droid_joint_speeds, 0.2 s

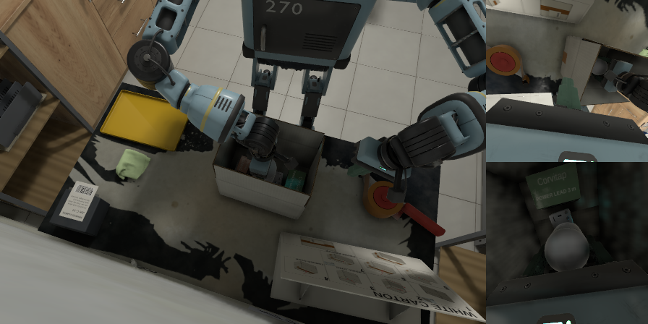R joints 82 20 -101 93 73 -70 -5, 413 -41 854, 0 7 -100, 99 -14 -1, 72. L joints 75 41 -59 100 87 -94 45, 458 172 1037, -5 -31 -95, -15 -94 32, 0. Torso joints 511. Base. Camera 768 -28 1727, -39 -9 -92, -17 98 -2

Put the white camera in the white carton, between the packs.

[-0.16, -0.06, -0.09, -0.20, -0.09, 0.15, -0.07, 0.19, -0.02, -0.01, -0.01, -0.02, 0.00, 0.01, -0.01, 1.00, 0.004, 0.000, 0.000, 0.00]
